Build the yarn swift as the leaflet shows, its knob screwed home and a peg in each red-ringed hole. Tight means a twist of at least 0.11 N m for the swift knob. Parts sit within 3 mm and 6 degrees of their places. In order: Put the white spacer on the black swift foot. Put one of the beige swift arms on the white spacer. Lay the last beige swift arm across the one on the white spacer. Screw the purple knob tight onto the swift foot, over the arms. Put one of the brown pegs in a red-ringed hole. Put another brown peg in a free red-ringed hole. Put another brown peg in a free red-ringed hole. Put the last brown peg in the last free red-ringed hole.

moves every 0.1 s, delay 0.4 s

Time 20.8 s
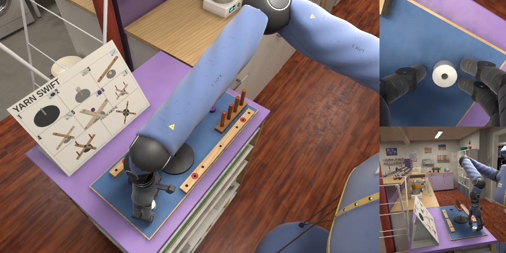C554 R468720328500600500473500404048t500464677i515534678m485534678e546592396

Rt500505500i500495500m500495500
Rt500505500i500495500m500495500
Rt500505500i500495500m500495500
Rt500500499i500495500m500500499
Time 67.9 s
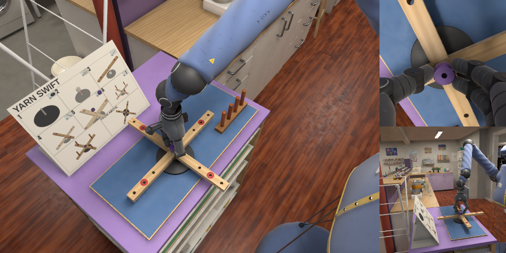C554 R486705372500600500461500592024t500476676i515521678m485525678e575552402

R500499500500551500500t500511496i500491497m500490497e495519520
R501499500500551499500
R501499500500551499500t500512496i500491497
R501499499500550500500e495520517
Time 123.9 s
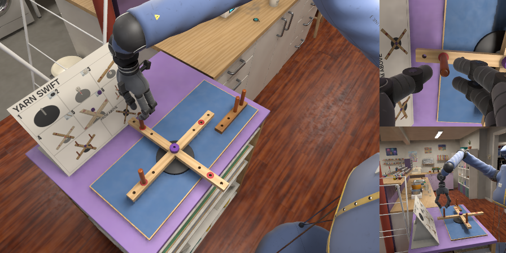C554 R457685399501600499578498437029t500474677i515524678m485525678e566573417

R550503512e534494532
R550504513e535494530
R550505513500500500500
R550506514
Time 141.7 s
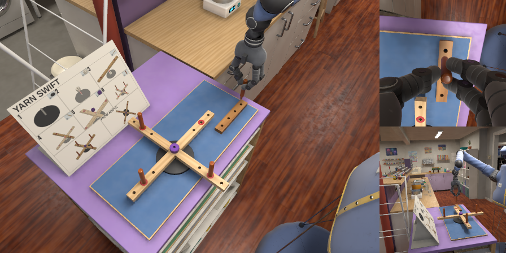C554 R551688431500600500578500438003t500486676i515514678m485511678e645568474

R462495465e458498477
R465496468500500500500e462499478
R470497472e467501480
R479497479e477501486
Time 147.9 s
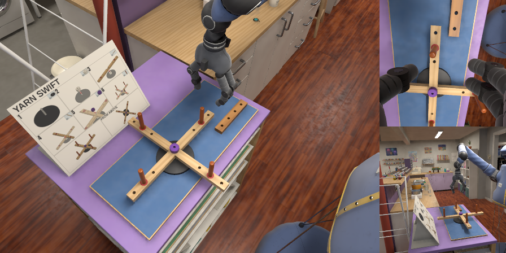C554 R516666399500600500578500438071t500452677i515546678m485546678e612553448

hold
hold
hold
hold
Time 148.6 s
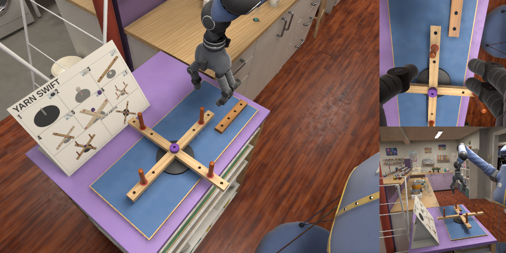C554 R516666399500600500578500438071t500452677i515546678m485546678e612553448

done
